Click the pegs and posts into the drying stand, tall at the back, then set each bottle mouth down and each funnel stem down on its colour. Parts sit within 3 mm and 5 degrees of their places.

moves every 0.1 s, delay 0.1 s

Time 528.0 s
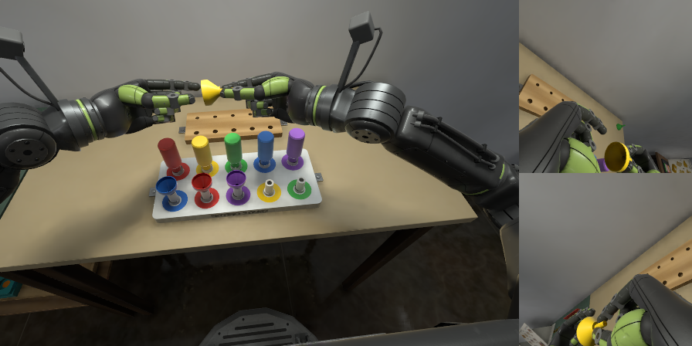C553 R491563339400505494496535594000t516535624i517554626m506544570r490541562l479539557e604583295 L473561337599500510510465407039t515490624i515416625m506456574r490460566l479461559e379583259

Rt500502500i500498500l500500501
Rt501506499i501495499
R501499499t501508498i501493498m500500498r500500498l500501499
Rt501505498i501494498m500500497l500501498
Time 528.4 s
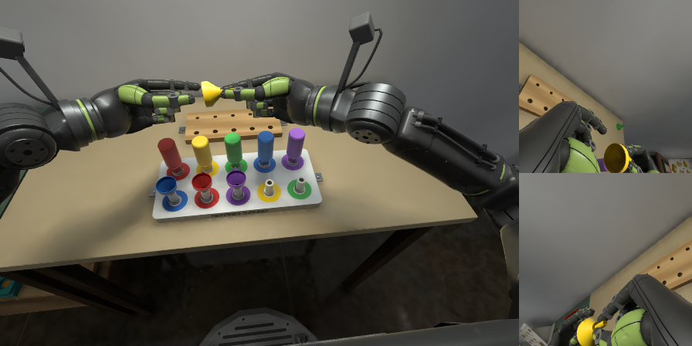C553 R491564339400505494496535594000t516535625i516554626m506544571r490541563l479539557e604583295 L473561337599500510510465407039t515490624i515416625m506456574r490460566l479461559e379583259

Rt500504499i500495499
Rt500503499i500497499m500500499 L503501498501498499500t500495500i500505500
Rt500503500m500500501r500500501l500500501 L507503496501495498500
Rt500502500m500500502 L510503496501495497500t500495500i500505500
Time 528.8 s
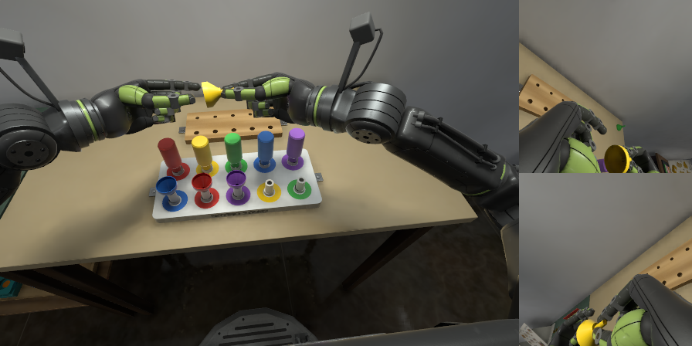C553 R491564339400505494496535594000t516535624i516554626m506544568r490541561l479540555e604583295 L473561337599500511511466407038t515490624i515417625m506456574r490460566l479461559e379584259

Rm500500503r500500502l501499502 L511500498501497498500t500496500i500505500
L510499500t500497500i500505500
Ri500501500m500500502r500500502 L508499500t500497500i500505500
Rl500500501 L505499500t500496500i500505500
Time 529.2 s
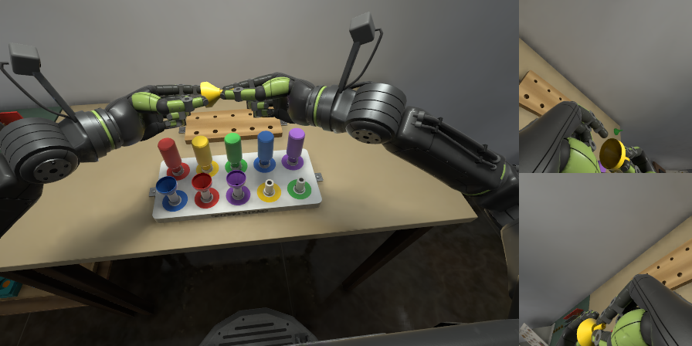C553 R491564340400505494496535594000t515532625i517551625m506544571r490541563l479539557e604583295 L477562337599497516514466407029t515484624i515424626m506456574r490460566l479461559e383589260

Rm500500501 Lt500496500i500505500
Rm500500501 Lt500496500i500506500
Lt500496500i500506500
Lt500497500i500504499
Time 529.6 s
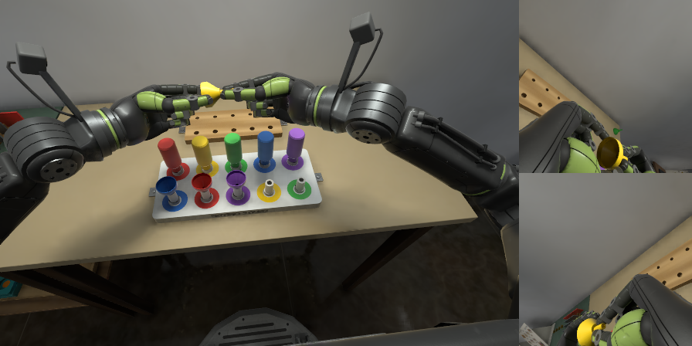C553 R491563339400505494496535594000t515532625i517551625m506544572r490541564l479539558e604583295 L479562337599497516514466407023t515481624i515429626m506456574r490460566l479461559e384590261

Lt500493499i501507498m500500497r500500498l500499498
Rr500500501 Lt500491499i501508498r500500497l501500497
Lt500489498i501509498m500500497l501499497
Lm500500497r500500497l501499497
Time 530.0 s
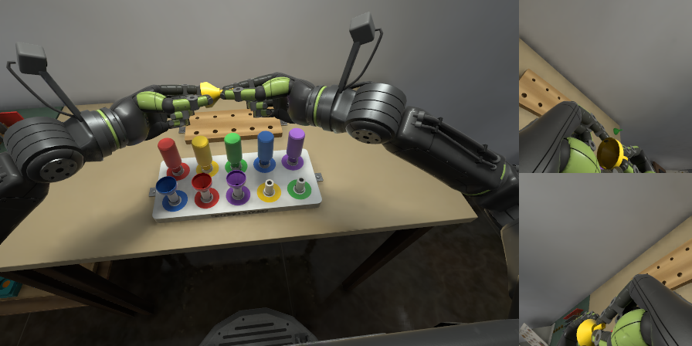C553 R491564339400505494496535594000t515532625i517551625m506544572r490541564l479539558e604583295 L479562337599497516514466407022t515480625i515430625m506456572r490460564l479461558e384590261

Lt501490498m500500497r500500497
Lm500500497l500500498
Lm500500497r500500497l500500498
hold
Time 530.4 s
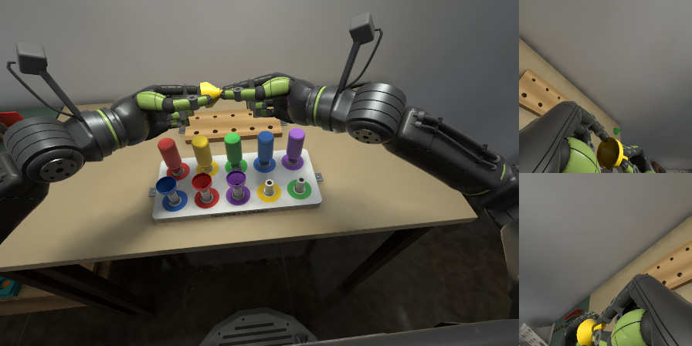C553 R491564339400505494496535594000t515532625i517551625m506544572r490541565l479539558e604583295 L479562337599497516514466407021t515479624i515430625m507456568r490460560l479460554e384590261

Lm500500497r500499497l500499498
hold
Lm500500497r500499498l500499498
Rt500503499
Rt500501500 L500500499
R503500499t500499500 L499501498500500501500m500499499r500499499
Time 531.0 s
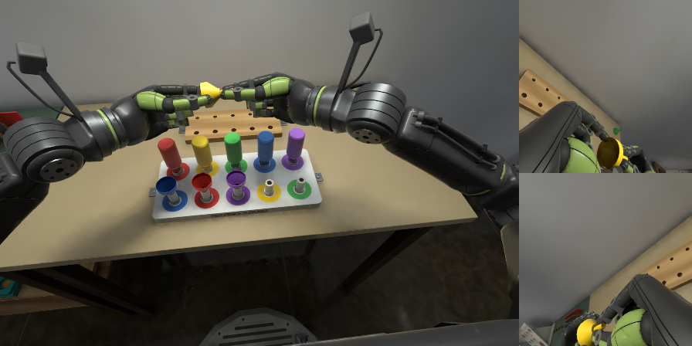C553 R491564339400505494496535594000t515532625i517551625m506544572r490541565l479539558e604583295 L479562337599497516514466407021t515479624i515430625m507456563r490459557l478459551e384590261

R514501501t500497500i499503501 L496502497501501503500
R526501505500500498500t500495499i499506501 L495501497502503506500
R536502514502500493500t501488499i498522501m500500501l500500501 L501501496504505511500
R541503523504500488500t500494499r500500501 L508503496506506514500
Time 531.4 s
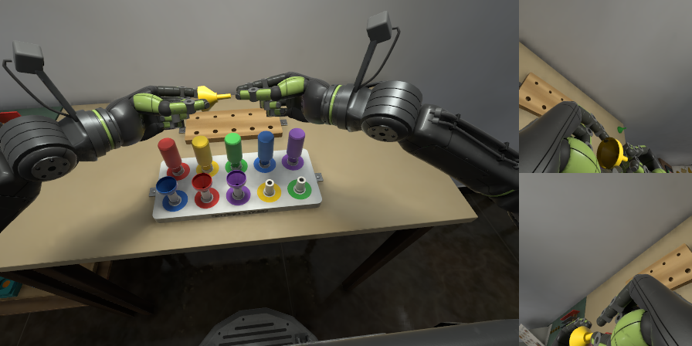C553 R499564341400507494497535594005t515528625i516553626m506544573r490541565l479539558e610580291 L477563336599504513514469406022t515479624i515430625m507455563r490458556l478459551e382588260

R543504530504500485500t500500499i499513500m500500501 L511504497506507515500
R541505532505499484500t500504500i500502499m500500501 L512504496506507515500
R539505532505499483500i500497499 L511503496506507516500
R538505532505499482500 L511503495506507516500
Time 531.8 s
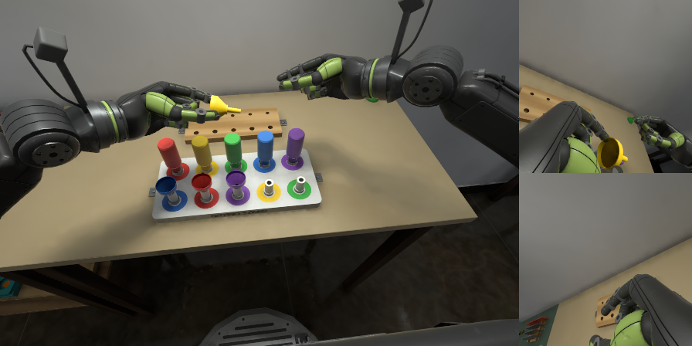C553 R518568354405530494503529596016t515525624i515569626m506544574r490541566l479539559e618569286 L482566334597525504509481402022t515479624i515430625m507455563r490458556l478459551e382583265

R538505531505499482500t500501500 L512503495506507516500
R538505531505499482500 L512504495506507515500
R538505532505499481500 L512504496506507515500
R538506531505499481500 L512504496506507516500
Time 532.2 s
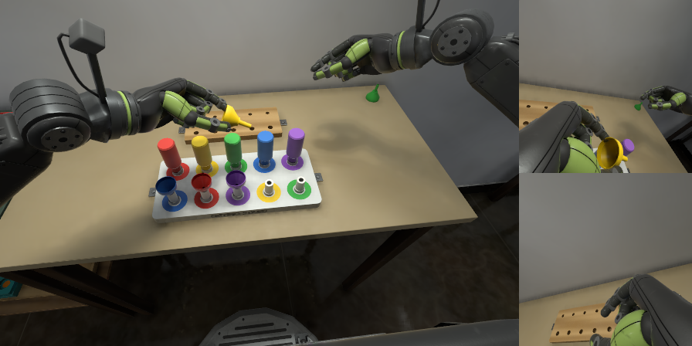C553 R536571368416554494507521597014t515526625i515567626m506544574r490541566l479539559e617565288 L487569332588548498502491400022t515479624i515430625m507455563r490458556l478459551e385579273

R537506531505499482500 L512504495506507516500
R537505531506500482500 L512504495506507515500
R537505531506500482500 L512503495506507515500e511485519
R537506531505500482500 L512503495506506516500
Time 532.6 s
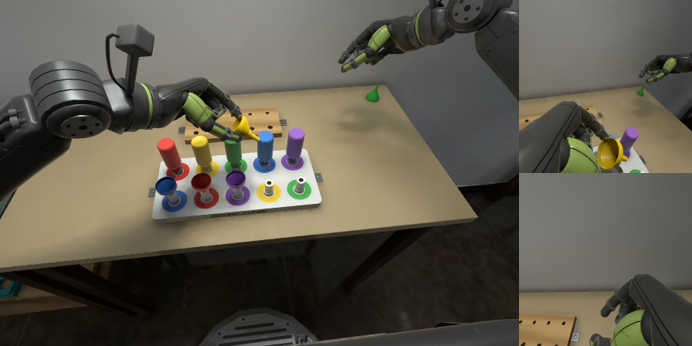C553 R554575382434575498510512599014t515527625i515567626m506544574r490541566l479539559e614562293 L492572331574567494492500400022t515479624i515430625m507455563r490458556l478459551e390575281

R536506531505499482500 L512504495506506516500
R537505531506499482500 L512505495505507515500
R537505532506500482500 L512504495506507515500
R536506531505500482500 L513504494506507515500
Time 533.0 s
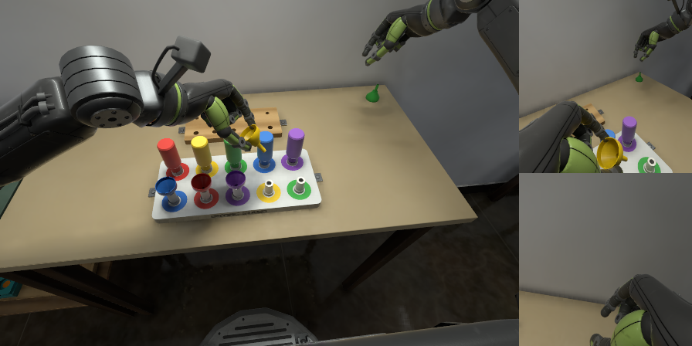C553 R573578396456590502510503599014t515527625i515567626m506544574r490541566l479539559e608558300 L497575329555584494481505402022t515479624i515430625m507455563r490458556l478459551e396569290

R536507530505500482500 L513505494506507515500
R534509529506500481500 L512505494506507515500t499491498r499499500
R527516524506499481500 L512505494506507516500
R519525518506499482500e488503507 L512505494506507516500
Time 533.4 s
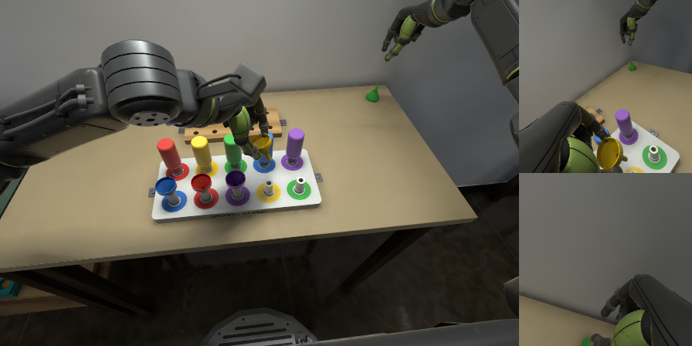C553 R589583409481598507508494600014t515527625i515567626m506544574r490541566l479539559e599554307 L502578327533594497469508405022t515480624i515430625m507455563r490458556l478459551e405563297

R510536509505500484500e498512501 L512507494506506515500
R501542502504500488500e503520496 L510511495505506514500
R498538499503499494500e503519495 L507517495505506512500
R498529499502500498500 L504522496504505511500
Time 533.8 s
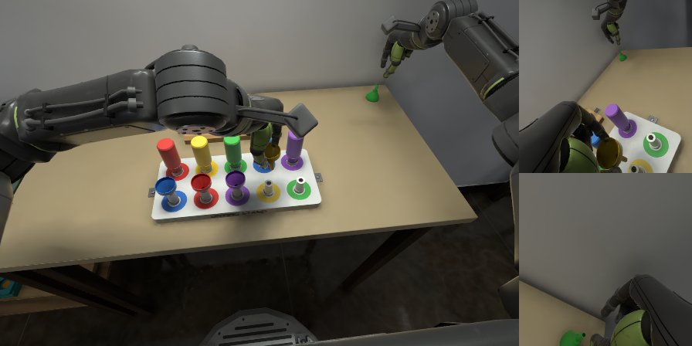C553 R594600413502599512504488599014t515527625i515567626m506544574r490541566l479539559e596558308 L506583325511599503458508409022t514480624i515430625m507455563r490457556l478459551e415557303

R498515499 L502523495504504509500
R497504498 L500521496503504507500
L500512497502502504500t501490499
hold
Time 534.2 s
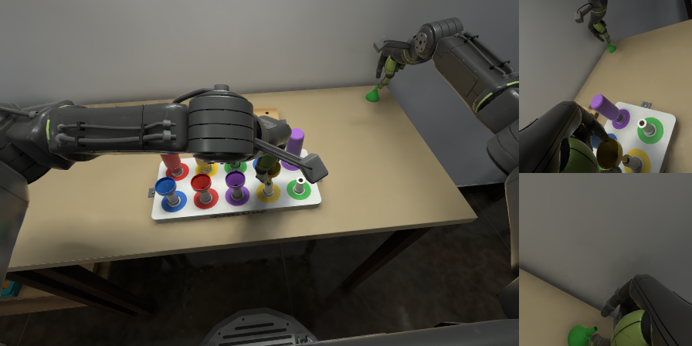C553 R594606413503599513505487599014t515527625i515567626m506544574r490541566l479539559e597562307 L507593324498600508452506413022t514480624i515430625m507455563r490457556l478459551e419558305

L499499499500500500500
R499498499
R499499499t500505500i500495500
R499505498 L499500500
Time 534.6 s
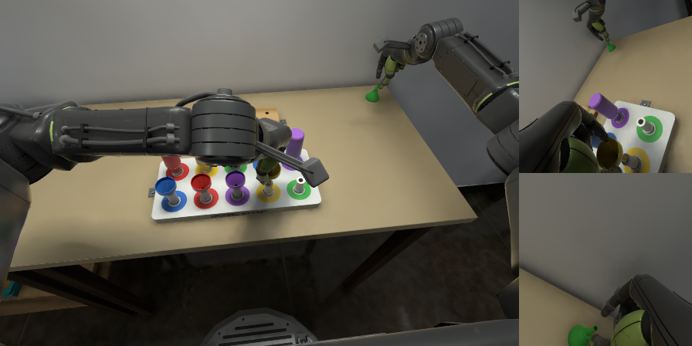C553 R594606413503599513505487599014t515527625i515567626m506544574r490541566l479539559e597562307 L507593324498600508452506413022t515479624i515430625m507455563r490457556l478459551e420559305

R498512496t500505500i500494500 L499501501
R498512497t500505500i501494500 L498503502
R499508498t500505500i501494500 L498503502
R499504498t500505500 L498504500
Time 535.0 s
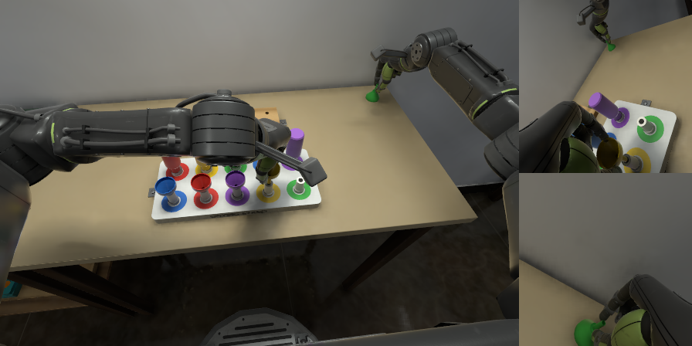C553 R594611412503599513504487599004t515533625i516559626m506544574r490541566l479539559e597564306 L506595325498600508452506413022t515479624i515430625m507455563r490457556l478459551e419559305

Rt500503499i500496499 L499504498
Rt500507498i501492498m500500498r500500498l500500499
Rt500508497i501490497m500500497r500500497l501500497
Ri501492497m500500497
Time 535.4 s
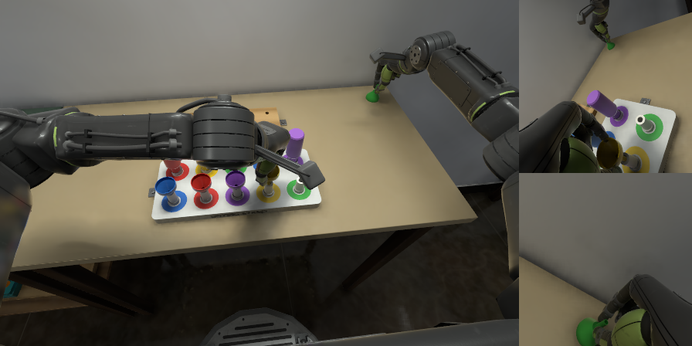C553 R594612412503599513504487599000t515536624i516555625m506544573r490541565l478539559e597565306 L506596325498600508452506413022t515479624i515430625m507455563r490457556l478459551e419561305

Rt501509497m500500497r500500497
Rt502508498m500500497r500500497l500500498
Ri501493498m500500497l500500498
R498497499t502508498m500500497r500500497l500500498
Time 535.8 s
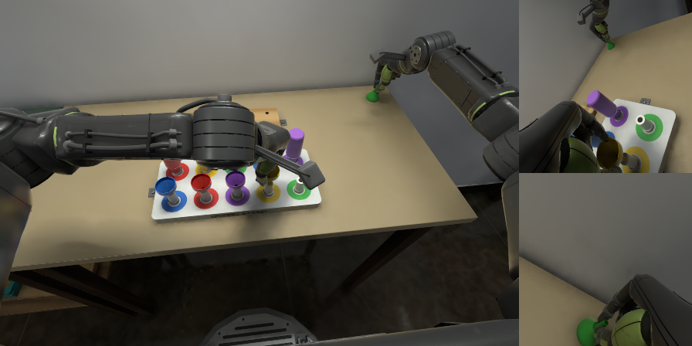C553 R594612412503599513505487599000t515537624i516555625m506544569r490541561l479539555e597565306 L506596325498600508452506413022t515479624i515430625m507455563r490457556l478459551e419561305

Rm500500497l500501498 L498499499
Rm500500497r500501497l500501498
R498498498t502506498i501494498m500500497
Rt502504499i501496499r499501499l500501499
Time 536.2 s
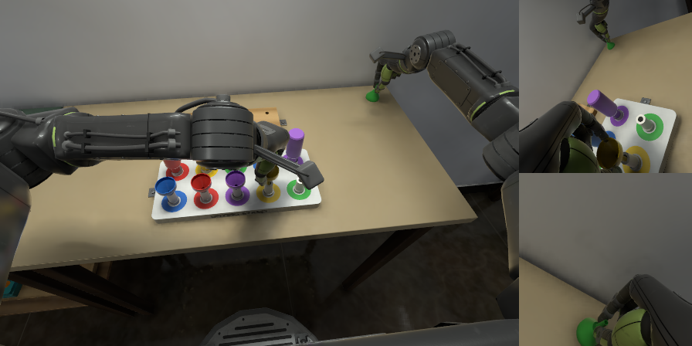C553 R594612412503599513505487599000t515537624i516555625m506544566r491541558l479540553e597565306 L506596325498600508452506413022t515479624i515430625m507455563r490457556l478459551e419561305

Rt501503499i500497499m500500501r499501501l500500501 Lt502491498
Rt501502499i500498499m500500503r500500502l500500502 L500501499
Ri500498499m500500504r500500503l501499503 L500504499
Rm500500504r500499503 L499507499
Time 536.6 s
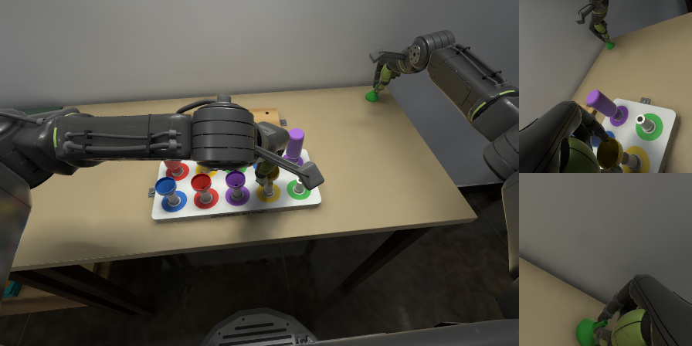C553 R593612412503599513505487599000t515536624i516555625m506544567r490542559l478541554e597565306 L506597325498600508452506413022t516480624i515430625m507455563r490457556l478459551e419561305

Rt501507498i501494498m500500502 L499508499
Rt501509498i501492498m500500498r500500499l500500499 L499506498
Rr500500497l500500498 L499503499
Ri501492497m500500497 L499501499e499499500
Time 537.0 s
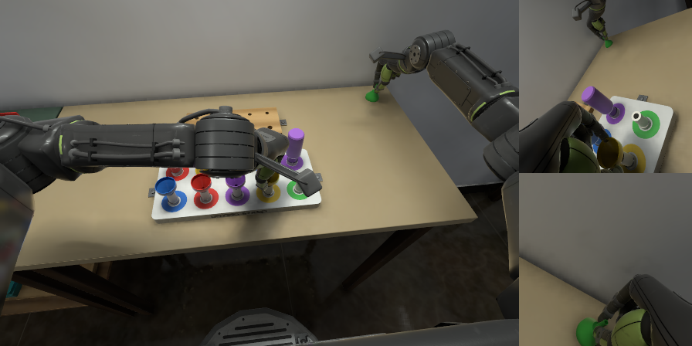C553 R593612412503599513505487599000t515537624i516555626m506544568r490541561l479540555e597565306 L506600325498600508452506413022t516479624i515430625m507455563r490457556l478459551e419563304

Rt501506498i501493497m500500497r500501497l500501498 Le500498500
Rt501505498i501495498
Rt501503499i500497499m500501500r500501500l500501500 Lt499490499
Rt501504499m500500502r500500502
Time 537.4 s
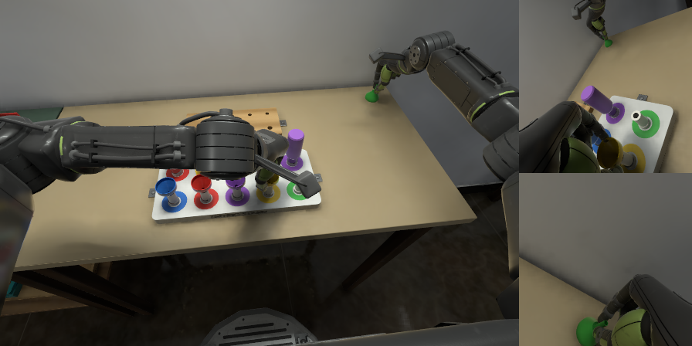C553 R593612412503599513505487599000t515536624i516554625m507544565r490542558l478541552e597565306 L506601325498600508452506413022t516479624i515430625m507455563r490457556l478459551e418563304

R499492499t501508498i501493498m500500501r500500501 L500499499t500495499i501504499
R499480499500500501500m500500499r500501499 L500499499500501500500t501500500i500501500
R500467499499500504500l500500499 Lt501502500i500498500
R501460499497501509500t501506498i501494498 Lt501504500i500496500
